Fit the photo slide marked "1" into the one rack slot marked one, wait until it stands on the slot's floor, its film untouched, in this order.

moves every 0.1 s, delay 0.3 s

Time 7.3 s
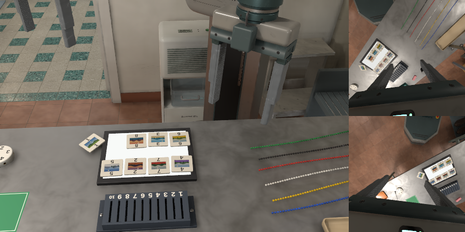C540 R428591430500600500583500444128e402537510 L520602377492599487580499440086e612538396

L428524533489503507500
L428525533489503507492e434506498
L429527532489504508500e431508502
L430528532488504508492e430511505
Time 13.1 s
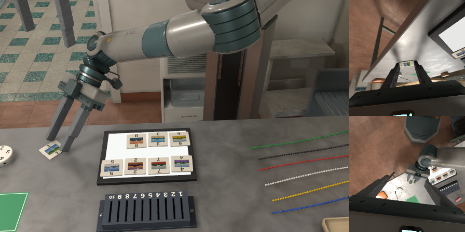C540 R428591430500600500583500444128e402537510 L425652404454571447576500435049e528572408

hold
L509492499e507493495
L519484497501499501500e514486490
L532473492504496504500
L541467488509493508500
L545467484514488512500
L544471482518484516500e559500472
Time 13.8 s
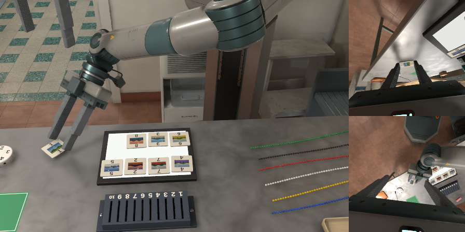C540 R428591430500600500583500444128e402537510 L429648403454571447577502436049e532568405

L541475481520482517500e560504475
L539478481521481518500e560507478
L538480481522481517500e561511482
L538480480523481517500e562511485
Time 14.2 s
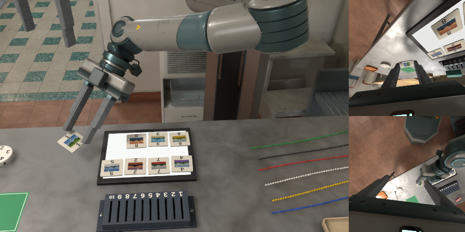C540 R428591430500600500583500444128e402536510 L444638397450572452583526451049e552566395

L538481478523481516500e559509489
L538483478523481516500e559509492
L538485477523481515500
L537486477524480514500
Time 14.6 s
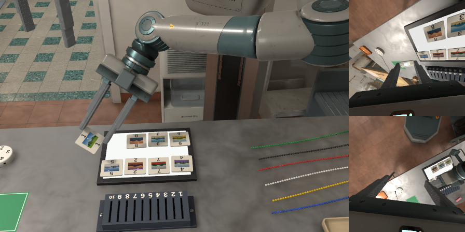C540 R428591430500600500583500444128e402537510 L457632390445573460583552481049e573569390

L537488476524480514500
L536489475525480513500
L535491475525481513500e549506504
L534492476525481512500
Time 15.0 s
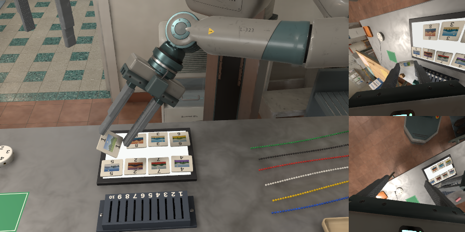C540 R428591430500600500583500444128e402537510 L469627382441574467573566516049e593573389

L533493476525481511500
L532494477525481510500
L531496477526481510500
L530499478526481509500
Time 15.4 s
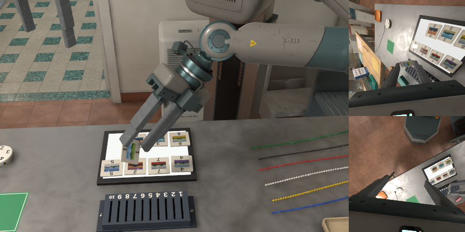C540 R428591430500600500583500444128e402537510 L481624374437574475556565551049e609575391

L528501478526481509500
L526502480526481508500e521505507
L524504481527481507500
L522505482527481506500
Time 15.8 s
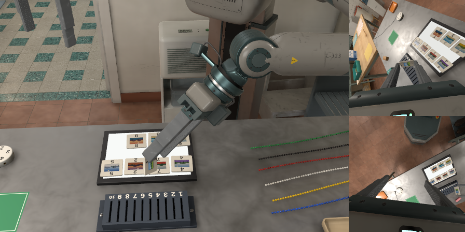C540 R428591430500600500583500444128e402537510 L491624366434573483534550580049e620577394

L519508484526482505500
L517510486525483505500
L516514487521485504500
L515518489517488503500
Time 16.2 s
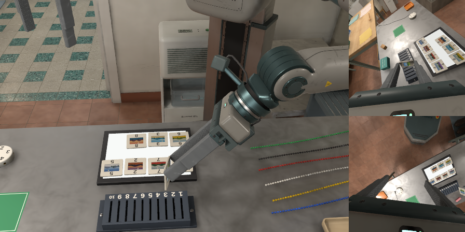C540 R428591430500600500583500444128e402537510 L499626359431572491511523597049e626579396

L511520492511492501500
L507520495
L503514498
hold
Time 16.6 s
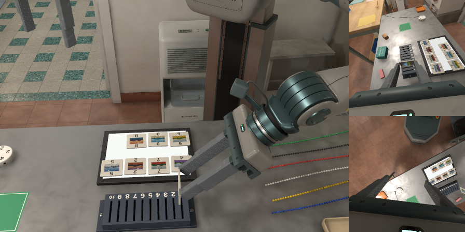C540 R428591430500600500583500444128e402537510 L504632355429570496496501600049e628582397

hold
hold
L500499502500500500500
hold
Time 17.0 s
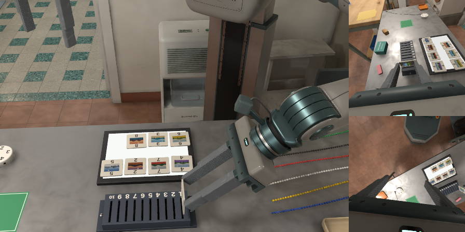C540 R428591430500600500583500444128e402537510 L505636354429570496495500600049e628584397

hold
L499501502
L499503502
L499505502
L499505502
L499504502
L499503502
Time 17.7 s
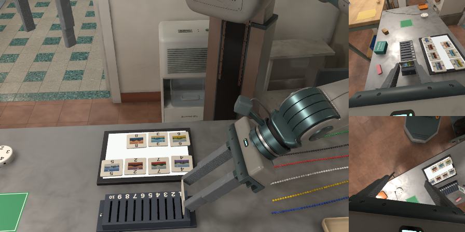C540 R428591430500600500583500444128e402537510 L505637354429570497495500600049e628584397

L500502502
L500502502
L500502502
L500503501
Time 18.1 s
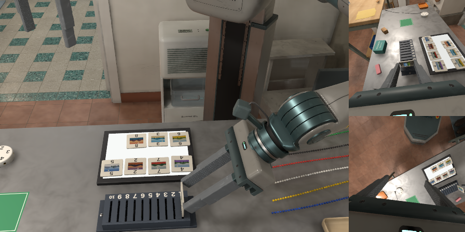C540 R428591430500600500583500444128e402537510 L505639354429570497495500600049e628585397

L500503501
L500504501
L500504502
L500505502
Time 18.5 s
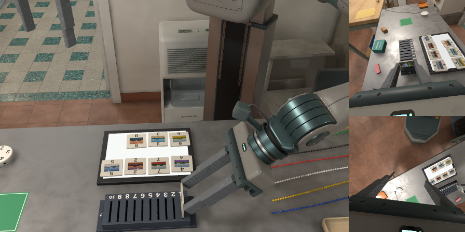C540 R428591430500600500583500444128e402537510 L505640354429570497495500600049e627586398

L500505501
L500505501
L499504501
L499503502
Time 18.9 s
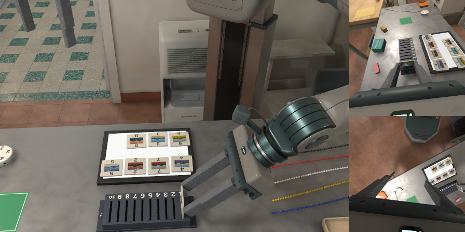C540 R428591430500600500583500444128e402537510 L505642354429570496495500600049e627587398

L500502502
L500502502
hold
L500501501
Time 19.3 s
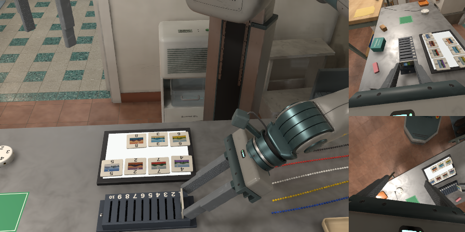C540 R428591430500600500583500444128e402537510 L505644354429570497495500600049e627587398

hold
L500502501
L500503501e495500498
L500499501500500500500e497501499
hold
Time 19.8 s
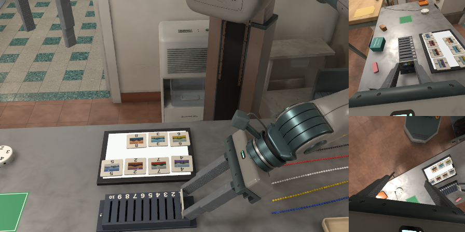C540 R428591430500600500583500444128e402537510 L505644354429570496495500600049e627588398

hold
hold
hold
hold
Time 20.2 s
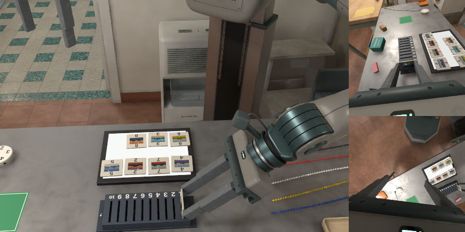C540 R428591430500600500583500444128e402537510 L505644354429570497495500600049e627588398

L500499501500500500519
hold
hold
hold
L500497502
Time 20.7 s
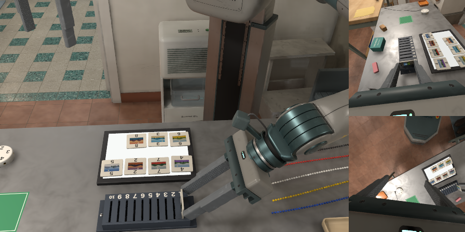C540 R428591430500600500583500444128e402537510 L505644354429570497495500600068e627588398

L502492502
L506484502
L511473502
L515464502
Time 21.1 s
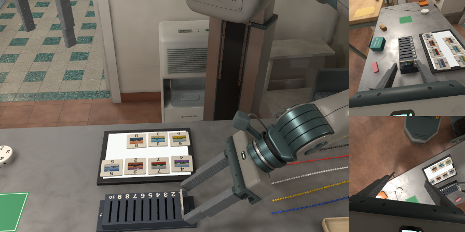C540 R428591430500600500583500444128e402537510 L505644354429570497495500600068e628588398

L516457502
L515454502
L512456502
L509461502
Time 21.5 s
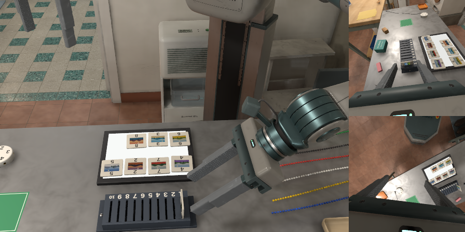C540 R428591430500600500583500444128e402537510 L509633354429570496495500600068e632583399

L506468502
L504476502
L502485502
hold
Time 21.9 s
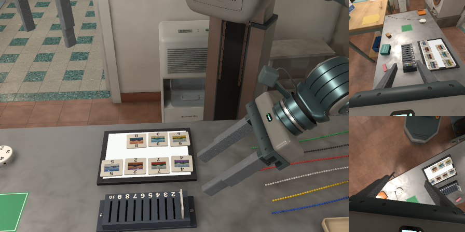C540 R428591430500600500583500444128e402537510 L513619355429570496495500600068e635578400

hold
hold
hold
hold
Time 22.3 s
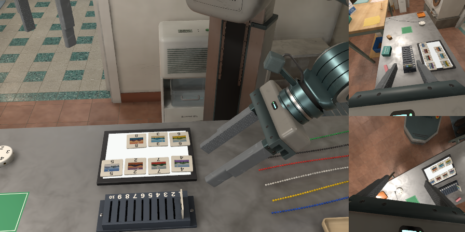C540 R428591430500600500583500444128e402537510 L514617355429570497495500600068e635577400

L499499502
L498499503
hold
hold
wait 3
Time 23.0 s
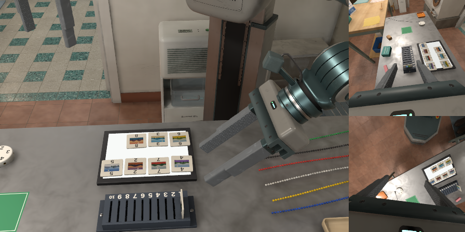C540 R428591430500600500583500444128e402537510 L513617355429570497495500600068e635577400

hold
hold
hold
hold
